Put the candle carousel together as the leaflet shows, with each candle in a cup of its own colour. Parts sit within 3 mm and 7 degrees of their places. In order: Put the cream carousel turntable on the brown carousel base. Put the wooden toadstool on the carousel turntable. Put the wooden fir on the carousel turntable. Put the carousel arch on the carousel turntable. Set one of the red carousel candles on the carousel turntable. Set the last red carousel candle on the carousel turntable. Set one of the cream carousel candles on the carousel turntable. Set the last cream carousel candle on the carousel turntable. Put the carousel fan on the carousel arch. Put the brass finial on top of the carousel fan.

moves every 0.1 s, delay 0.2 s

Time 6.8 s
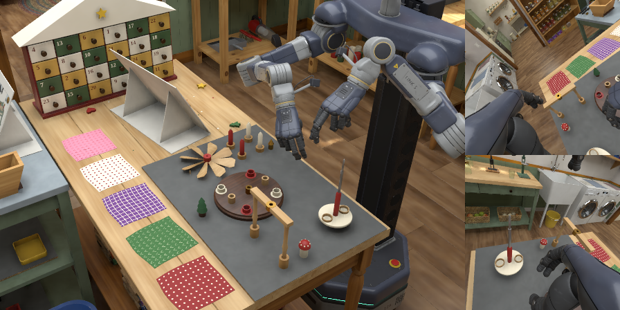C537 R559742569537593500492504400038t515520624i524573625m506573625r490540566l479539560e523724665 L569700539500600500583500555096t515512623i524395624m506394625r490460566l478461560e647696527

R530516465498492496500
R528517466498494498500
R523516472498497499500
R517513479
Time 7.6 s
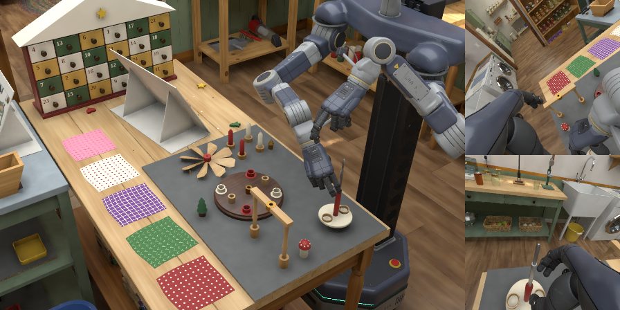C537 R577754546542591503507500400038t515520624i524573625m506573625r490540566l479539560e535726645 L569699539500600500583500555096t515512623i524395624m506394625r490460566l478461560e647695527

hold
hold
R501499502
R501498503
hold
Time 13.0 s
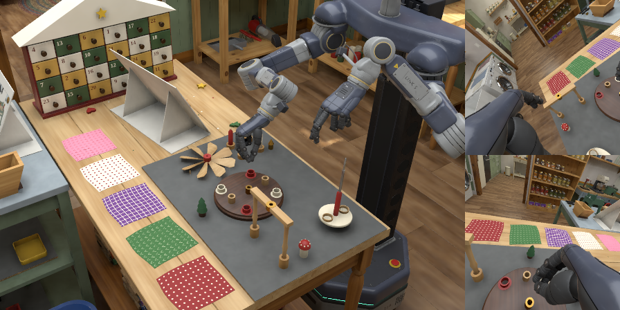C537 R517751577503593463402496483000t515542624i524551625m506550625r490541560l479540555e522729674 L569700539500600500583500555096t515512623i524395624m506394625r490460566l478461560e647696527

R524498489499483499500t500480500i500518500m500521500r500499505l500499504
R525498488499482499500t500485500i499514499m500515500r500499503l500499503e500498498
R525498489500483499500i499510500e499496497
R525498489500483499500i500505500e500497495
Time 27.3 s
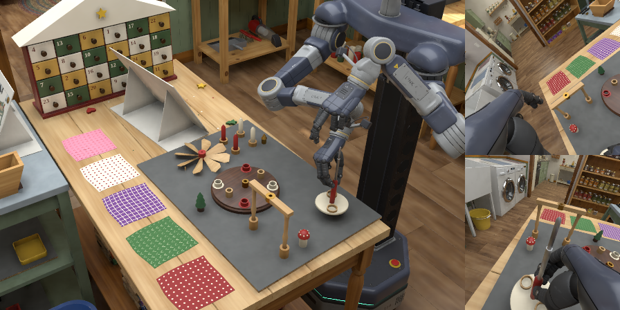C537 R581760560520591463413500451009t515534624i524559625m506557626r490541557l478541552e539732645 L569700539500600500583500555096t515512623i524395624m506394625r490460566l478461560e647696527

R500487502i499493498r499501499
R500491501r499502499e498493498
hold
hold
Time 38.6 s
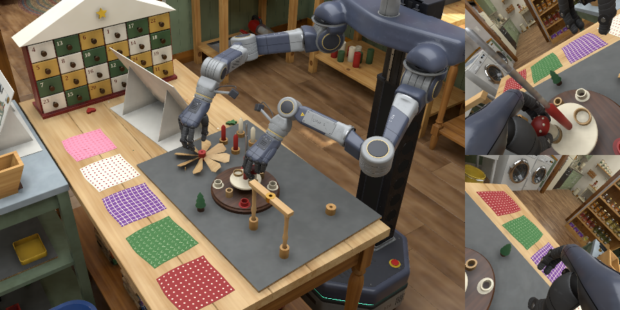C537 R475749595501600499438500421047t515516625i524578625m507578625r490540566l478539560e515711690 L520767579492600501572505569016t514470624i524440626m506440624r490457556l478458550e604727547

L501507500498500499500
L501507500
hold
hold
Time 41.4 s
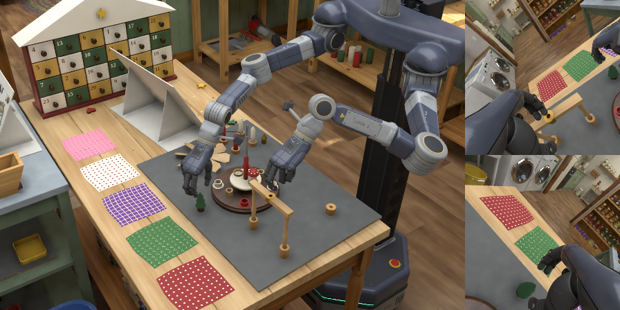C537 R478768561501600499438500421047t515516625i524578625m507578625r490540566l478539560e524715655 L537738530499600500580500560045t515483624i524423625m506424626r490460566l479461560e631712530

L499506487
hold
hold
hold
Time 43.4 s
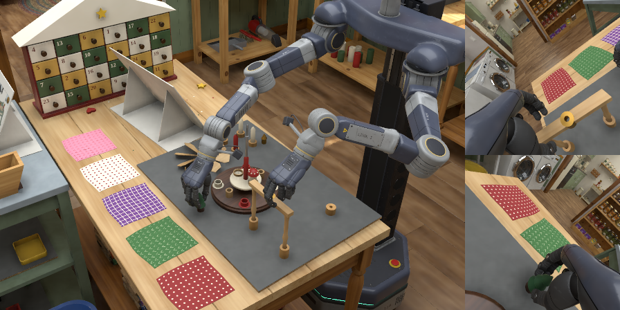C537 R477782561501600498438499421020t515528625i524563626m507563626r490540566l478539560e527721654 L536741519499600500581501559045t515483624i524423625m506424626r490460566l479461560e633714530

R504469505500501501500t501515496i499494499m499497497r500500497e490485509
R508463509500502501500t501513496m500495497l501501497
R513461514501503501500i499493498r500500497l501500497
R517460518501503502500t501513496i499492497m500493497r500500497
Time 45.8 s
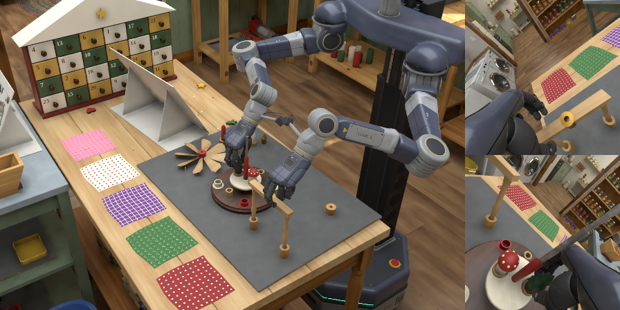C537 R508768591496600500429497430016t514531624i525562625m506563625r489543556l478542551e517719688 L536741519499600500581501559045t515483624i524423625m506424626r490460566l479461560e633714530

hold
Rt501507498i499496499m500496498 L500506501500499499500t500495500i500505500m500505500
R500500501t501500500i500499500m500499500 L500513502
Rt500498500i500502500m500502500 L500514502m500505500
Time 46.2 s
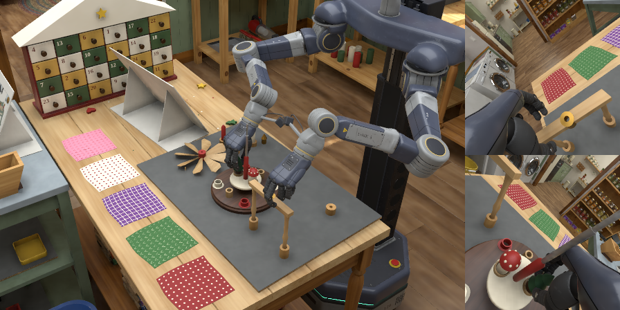C537 R508768591495600500429497430017t514531624i525562625m506563625r489543556l478542551e517719688 L536742519500600500580500559043t515482624i524424625m506425626r490460566l479461560e632715531

Rt500498500i500503500m500503500 L501511501t500496500i500504500m500505500
Rt500497500i500504500m500505500 L501506501t500496500i500504500m500505500
R501497502t500492500i500508500m500508500r500499502l500499501 Li500504500m500505500
R497485505t500489500i500511500m500510500r501496504l501498505 Lt500496500i500504500m501506500
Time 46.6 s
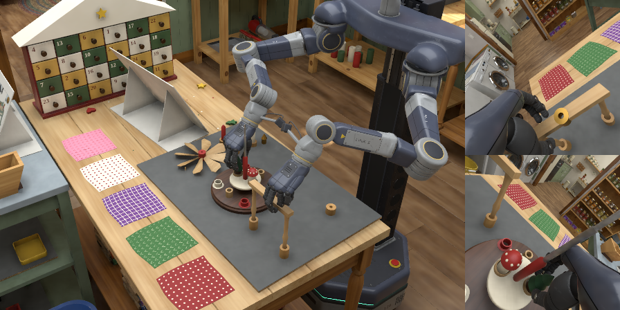C537 R508768591495600500429497430022t515528625i525565626m506566625r489543556l478542551e517719688 L536748520500600500580500560031t515477624i524430625m506432626r490460566l479461560e633718531

R493473509i499509500r500499505l500499503e496485507 L501499501t500496500i500504500m501505500
R493467514r500499503l501498506e496483511 Lt500496500i500504500m500506500
R494467520r500501505e497484517 Lt500496500i500504500m500506500
R498474532500501499500e499488529 Lt499500500i500504500m500501499
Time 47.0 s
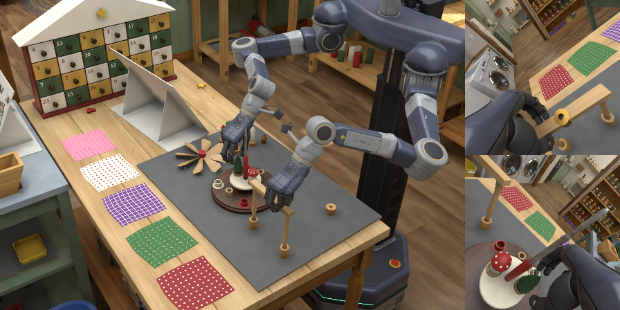C537 R506758594495600500429497430043t514518625i524576626m506576625r490541560l478540555e515714692 L536748520500600500580500560022t515473624i524435625m507437626r490460566l479461560e633718531

R501483544500502499500e503494540 Li500504500m500500499
R495495549500505499500r500500502l500500501 Li500505500
R488506548500508498500 L500497501t500497500i499500500m500501500
R485512547500510498500e515510541 L500488500t501487497i499503499m500506498r500500499l500500499e497490498
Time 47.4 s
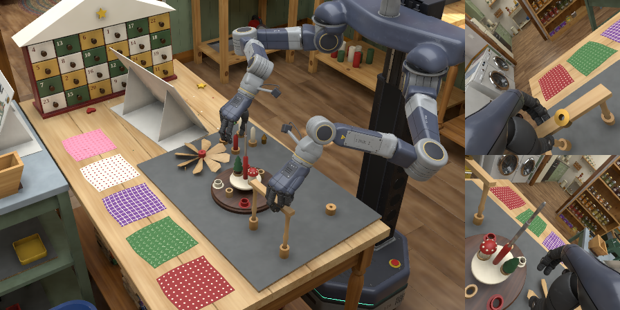C537 R504750612496600500426497433044t514518625i524576626m506576625r490541564l478539558e517711708 L536748520500600500580500560021t515474625i524439626m507438625r490460566l479461560e633718531

R484514547500510498500r500499501e518509540 L501476500t502477493i498508497m499510496r500500497l500500497e496484497
R485514547500509498500e521510538 L501469501t503473490i498512495m499513494e494483497
R487515547500508499500e523510537 L501467502i498513495r500500497e493483499
R491517547500507499500e527510536 L501470501m499514494r500500497l501499497e494484499
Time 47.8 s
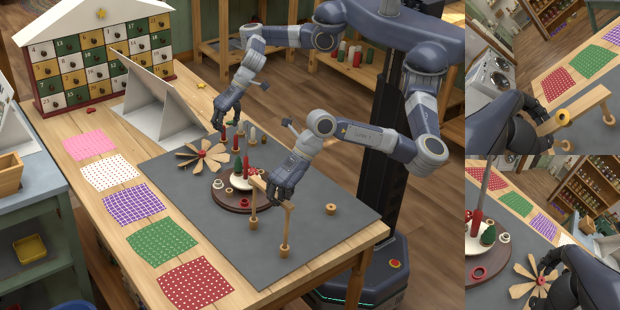C537 R497756633499600500417499444044t514517625i524576626m506576625r490540566l478539559e526716727 L536739520500600500580500560017t515470624i523439625m506439625r490460564l479461557e632712530

R495519544500505499500e529510533 L501476500t502475491i498514495e495486499
R499517536 L501487500r500500497
R502513527 L501496501r500500497l500500498
R502507514
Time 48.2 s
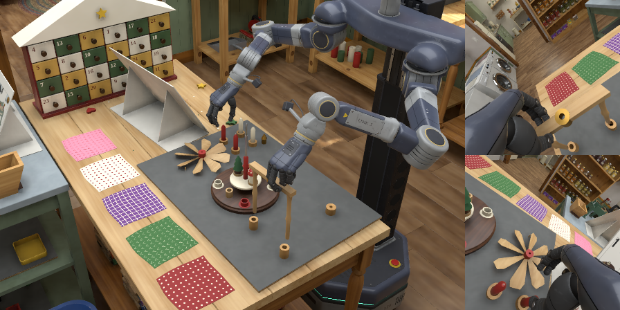C537 R495764652500600499413500451044t514517625i524576626m506576625r490540566l478539559e539720742 L536729520500600500580500560017t515470624i523439625m506439625r490460561l479460554e630707530

Li498513495r500499497l500500498
R501499500
hold
Lr500499499l500499499
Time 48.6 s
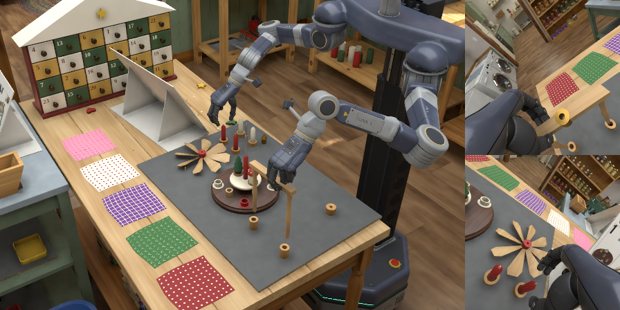C537 R495766655500600499413500451044t514517625i524576626m506576625r490540566l478539559e542721744 L536729520500600500580500560017t515470624i523439625m506439625r490459557l479460552e630707530

hold
hold
R502500500 Lr499499499l500499499
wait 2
R501499500
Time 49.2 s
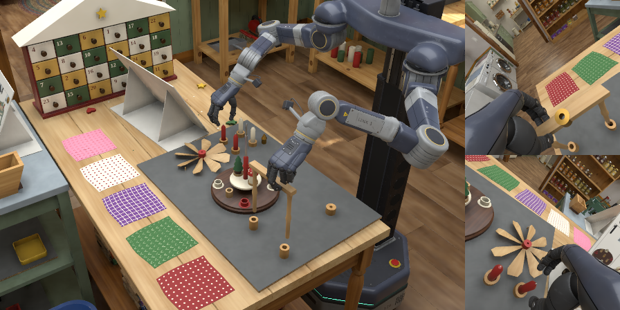C537 R495766655500600500413500451044t514517625i524576626m506576625r490540566l478539559e542722744 L536729520500600500580500560017t515470624i523439625m506439625r490457556l478458551e630707530

hold
L499498504500503500500
L496495510500509500500
L494493515500514500500
L493492519500516500500
L492491521501517501500t501475491r500499500
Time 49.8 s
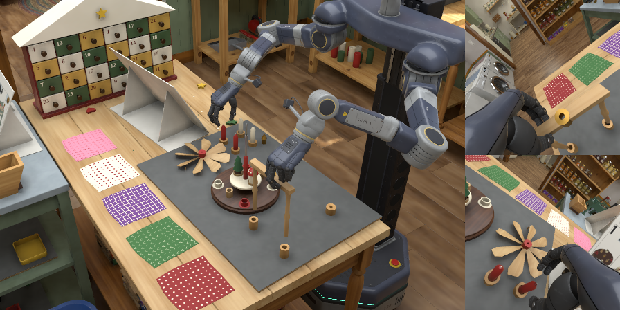C537 R495766655500600500413500451044t514517625i524576626m506576625r490540566l478539559e542721744 L535728522501600500584500554017t515470624i523439625m506439625r490457556l478458551e629707530

L491491521501518501500
L492492521501519500500
L492492521500519500500e488496503
L492491521500518500500e489495503
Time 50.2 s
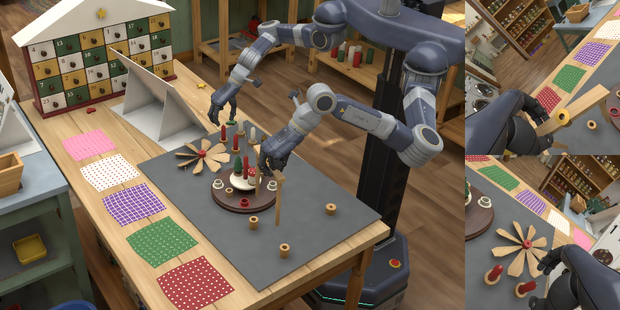C537 R495766655500600500413500451044t514517625i524576626m506576625r490540566l478539559e542721744 L530724532500600501596500527017t515470624i523439625m506439625r490457556l478458551e625707531

L492491521501518500500e487496504
L492492521501518500500
L492491520501518500500
L492491521501518501500
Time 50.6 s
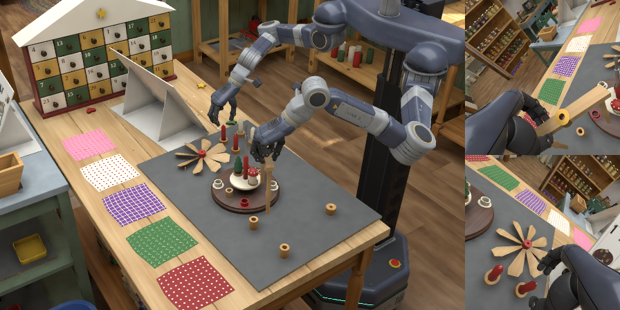C537 R495766655500600499413500451044t514517625i524576626m506576625r490540566l478539559e542722744 L526721541501600501600499498017t515470624i523439625m506439625r490457556l478458551e620705533

L492492521500518501500
L491492521500518500500
L492492521501518500500
L492491521501518500500
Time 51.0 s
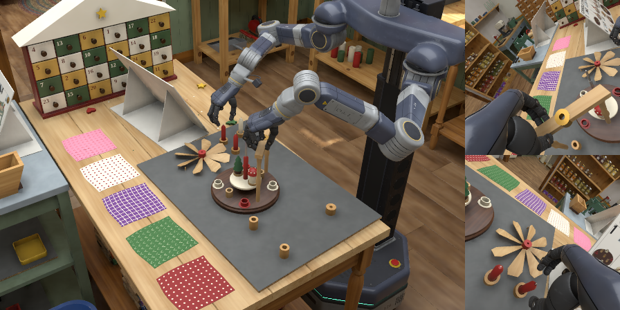C537 R495766655500600500413500451044t514517625i524576626m506576625r490540566l478539559e542722744 L522718550501600501596500470017t515470624i523439625m506439625r490457556l478458551e612703536

L492491520500518500500
L492492521500518500500e479489513
Re499500499 L491492522501518500500e479487515
L488496526501517500500
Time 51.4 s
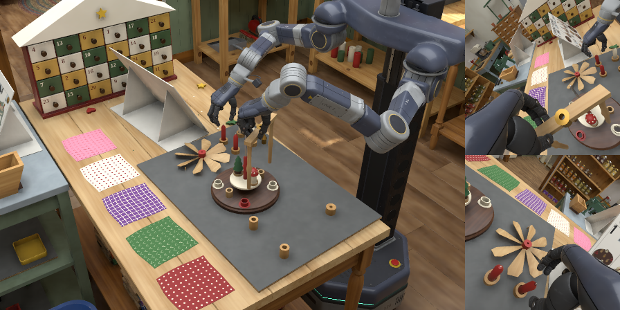C537 R495766655500600500413500451044t514517625i524576626m506576625r490540566l478539559e542722744 L518714560501600501583500445017t515470624i523439625m506439625r490457556l478458551e603699542

L482504532500515500500
L480509533500510500500
L482512528500505500500
L489510517
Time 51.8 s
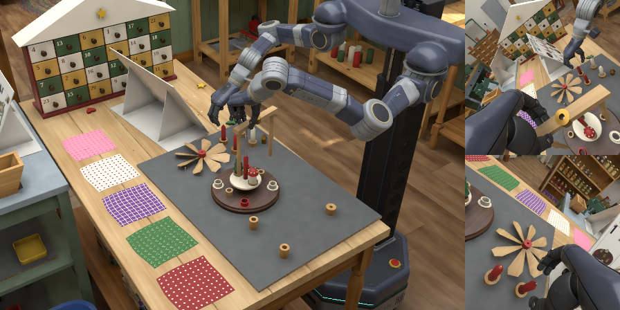C537 R495766655500600500413500451044t514517625i524576626m506576625r490540566l478539559e542722744 L511714572502600502567500426017t515470624i523439625m506439625r490457556l478458551e592697551

L497504506500500501500
hold
hold
L502499500
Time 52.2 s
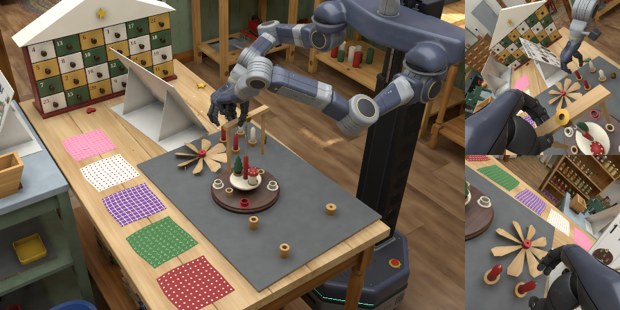C537 R495766655500600499413500451044t514517625i524576626m506576625r490540566l478539559e542722744 L506718579502600501565500424017t515470624i523439625m506439625r490457556l478458551e590698554

L501502501
L502506500500499500500
L502509499t500476492i499513496
L502512499500499500500
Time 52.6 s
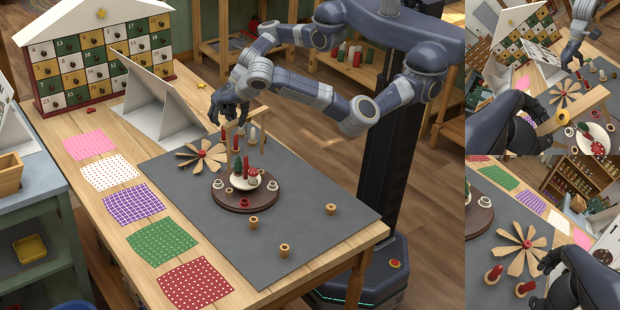C537 R495766655500600499413500451044t514517625i524576626m506576625r490540566l478539559e542722744 L506719579502600502565500424017t515470624i523439625m506439625r490457556l478458551e590699554

L502515500
L502519499t502475491e504511497
L502522499e504512497
R501499500 L502524499e504514498
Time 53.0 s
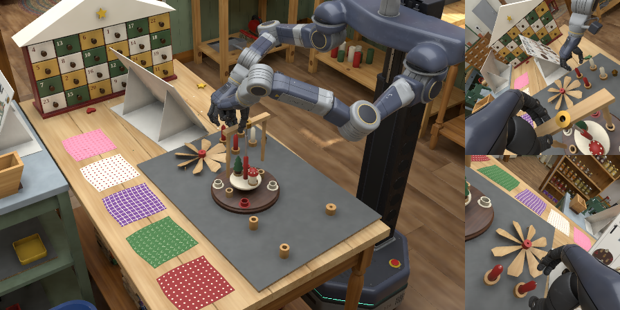C537 R495766655500600499413500451044t514517625i524576626m506576625r490540566l478539559e542722744 L506725579502600501566500425017t513471624i524441625m506439625r490457556l478458551e591703553

L502519500e503511499
L502508500
L502501500
Lt504474491i498511496m499514493
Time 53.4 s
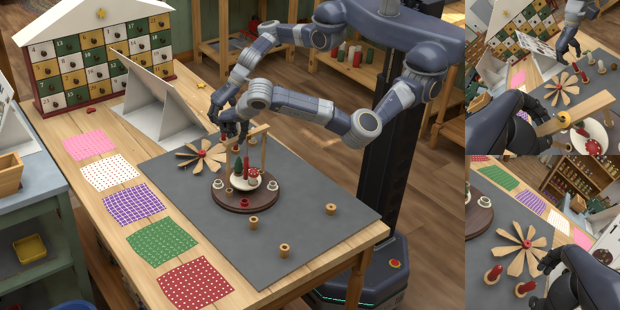C537 R495766655500600499413500451044t514517625i524576626m506576625r490540566l478539559e542721744 L506734578502600501566500425017t513471624i524441625m506439625r490457556l478458551e593708552

hold
hold
hold
L502499499
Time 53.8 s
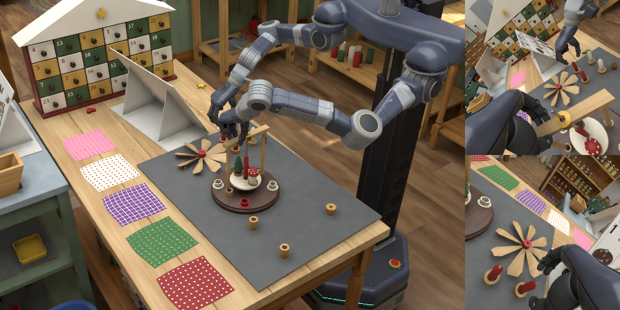C537 R495766655500600499413500451044t514517625i524576626m506576625r490540566l478539559e542722744 L506734579502600501566500425017t513471624i524440625m505440625r490457556l478458551e593708552

hold
L502499499
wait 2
L502500500501499499500
L502500500501498499500
L501500500501497499500
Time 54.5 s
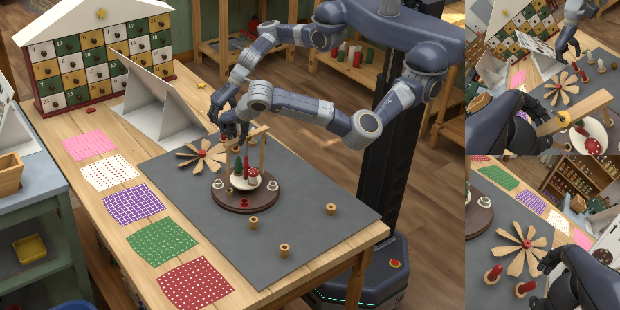C537 R495766655500600499413500451044t514517625i524576626m506576625r490540566l478539559e542721744 L506734578502600502567500425017t513471624i524440625m505440625r490457556l478458551e593708551

L501501500501497498500
L502506501t505474491i498512495m500513494
L502510501500499500500
L502515500
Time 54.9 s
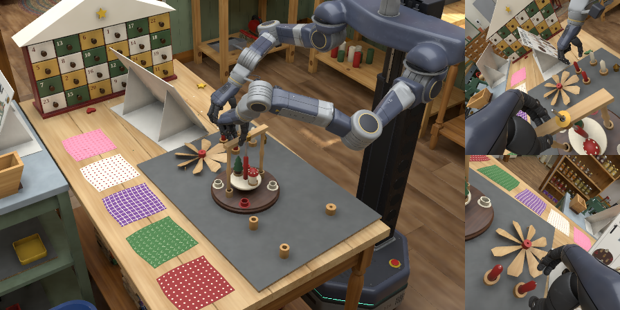C537 R495766655500600499413500451044t514517625i524576626m506576625r490540566l478539559e542721744 L506735578504600503569499428017t513471624i524440625m505440625r490457556l478458551e593709552

L502517499
L501511500
hold
hold
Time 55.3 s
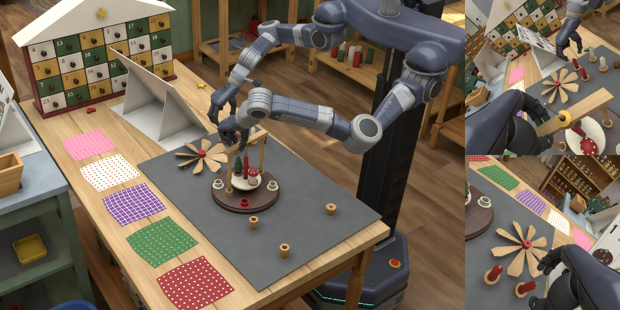C537 R495766655500600499413500451044t514517625i524576626m506576625r490540566l478539559e542721744 L506742578504600503570499428017t514471624i524440625m506440625r490457556l478458551e594712552

hold
hold
R500510499501501500500t501506500i500494500m500495500 L502500499t502486496i499506498m500507497
R499521499 Lt499500500i500501500m500501500
R500524500m500495500 Lt500502500i500499500m500499500
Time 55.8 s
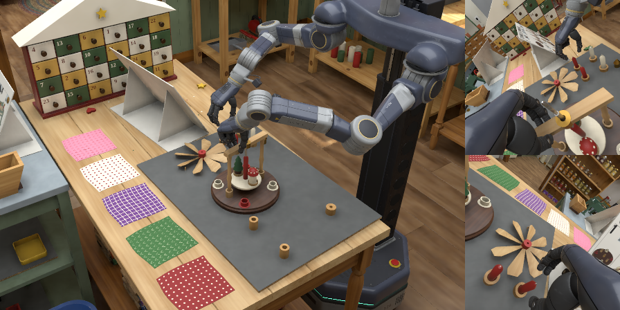C537 R495767655500600500413500451044t514518625i524576626m506576625r490540566l478539559e542722744 L506742579504600503570499428017t514471624i524440625m506440625r490457556l478458551e594712552

R501520500500500501500t500505500i500494500m500495500e504509499 Lt500502500i500497500m500497500
R501511500t500504500i500494500m500495500 L502499500t500503500i500496500m500496500
R501503500t500504500i500494500m500495500 L502497500t501506500i500490500m500491500r500501502l500501501
Rt500505500i500494500m500495500 L502485499i500491500m500491500r500502505l501502505
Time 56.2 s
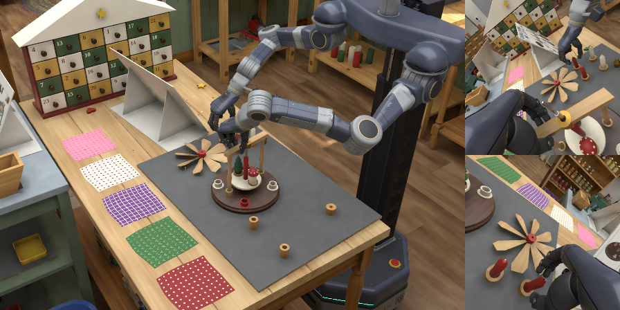C537 R495777655500600500413500451030t515524625i524568626m506569625r490540566l478539559e544727743 L506742578504600503570499428022t514474625i524438625m506438625r490457556l478458551e594712552

Rt500505500i500494500m500495500 L503473499500498500500t501503500r500501504l500501504
Rt500505500i500494500m500495500 L504471497500493500500r500503504l501502504
Rt500505500i500494500m500495500 L506475494499489500500i499499500r500502504l501501504e508488491
Rt500505500i500494500m500495500 L508484492499486501500l501501504e511494488
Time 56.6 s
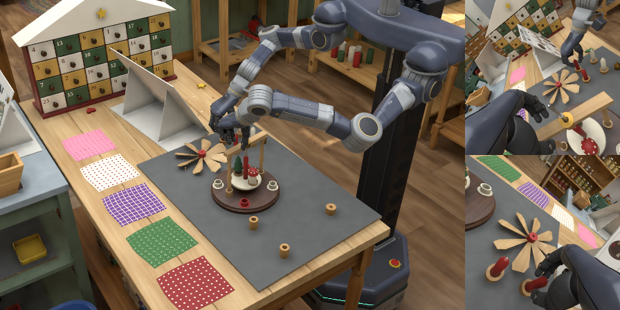C537 R495777655500600500413500452017t515530625i524561626m506563626r490540566l478539559e544727743 L507734578504600503572499430036t515479625i524429625m506428625r490458560l478460555e594708551

Rt500501500i500499500m500495500 L508492491499484501500e514501488
Rm500494500 L507496491499483501500r500500502e513501489
R501497500t500500499i499500499m500494500 L507496491499483501500l500500501e511498490
R501486499t501508498i499494499m500499499 L508496492499484500500
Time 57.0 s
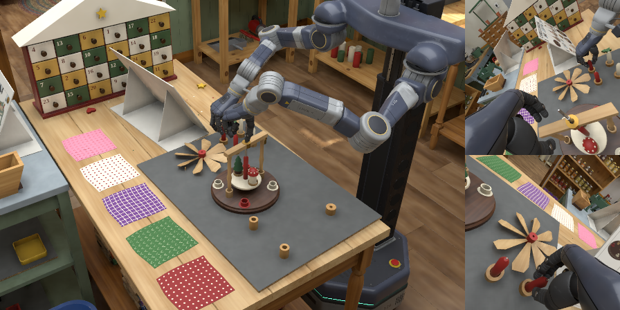C537 R495777655500600500413500452011t515531625i524558626m506558626r490540566l478539559e544727743 L509728574503600502586499448037t515479625i523428625m506428625r490460564l479461559e599707545

R501475495t501516496i499491498m500497497r500500498l501501498 L508496492499484500500r500499501
R499474482t501518495i499491497r500500497 L508496491499483501500
R499477469t501515496m500495497l501501497e470488474 L508497491499483501500
R504478461500502500500t502513496i497490496r500500497e467488466 L507498490499484501500
